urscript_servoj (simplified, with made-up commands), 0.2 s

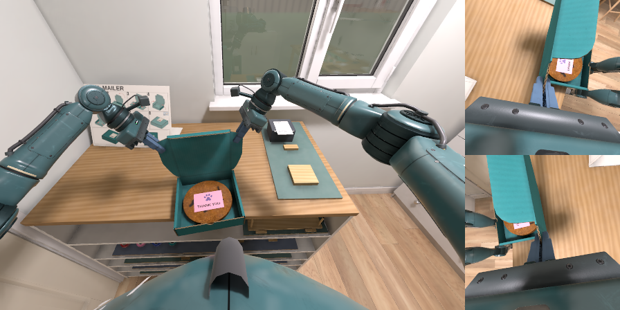R joints 84 18 -82 58 109 -78 -62, 574 -22 1066, -9 50 -86, 99 17 0, 2. L joints 55 45 -39 85 89 -90 -52, 532 226 1059, 9 -53 -84, -99 -16 0, 3. Torso joints 486. Base. Camera 112 -1 1419, 73 -1 -68, -1 -100 0
right: servoj([1.4683, 0.3084, -1.4237, 1.0173, 1.8970, -1.3552, -1.0809])
right: rq_move(250)
left: servoj([0.9553, 0.7818, -0.6860, 1.4836, 1.5511, -1.5694, -0.9054])
left: rq_move(249)
set_torso([0.486])
set_base([0.000, 0.000, 0.0000])

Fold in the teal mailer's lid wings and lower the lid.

right: servoj([1.4686, 0.3127, -1.4247, 1.0246, 1.8946, -1.3514, -1.0688])
right: rq_move(255)
left: servoj([0.9539, 0.7831, -0.6855, 1.4869, 1.5497, -1.5668, -0.9005])
left: rq_move(255)
